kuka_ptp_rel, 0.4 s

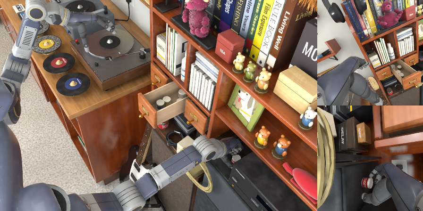R joints -10 51 14 45 -11 -46 -51, 755 -186 945, 36 -47 -81, 79 62 0, 34, tips 15 13 125, 15 80 126, 6 44 74, -10 40 66, -22 39 59. L joints 67 77 -30 102 78 -93 24, 481 321 1304, 29 -31 -90, -95 0 -31, 96, tips 15 12 123, 21 -106 124, 4 -106 125, -13 -107 122, -28 -104 102. Torso joints 655. Camera 137 -603 2017, 36 56 -74, 84 -54 0

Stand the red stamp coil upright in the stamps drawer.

R: PTP_REL {A1 0.13, A2 0.30, A3 -0.03, A4 -0.76, A5 -0.05, A6 0.44, A7 0.04}
R: GRIP(25.0)
R: SET_thumb({thumb_x -0.1, thumb_y 7.1, thumb_z 0.0})
R: SET_index({index_x -0.1, index_y -5.0, index_z 0.1})
